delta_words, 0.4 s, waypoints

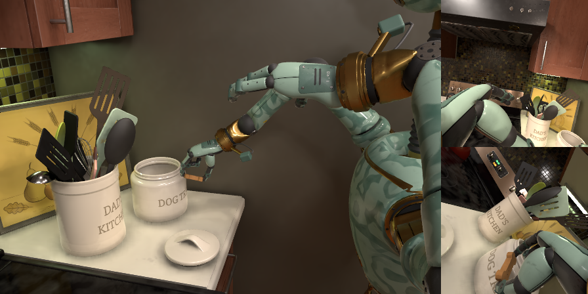R -76 409 861, -32 94 11, -95 -30 -12, 31, tips 12 9 104, 12 66 105, 6 38 53. L 65 111 484, -31 50 81, 95 23 21, 81, tips 13 10 103, 18 -89 104, 3 -89 105. Camera 548, 0 36 93, 100 1 0

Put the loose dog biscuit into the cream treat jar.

R left 14 up 31 away 8 tipnear 10 cw 13 tipleft 2 close 15t500515499i501486498m500500500 L right 0 tipaway 0
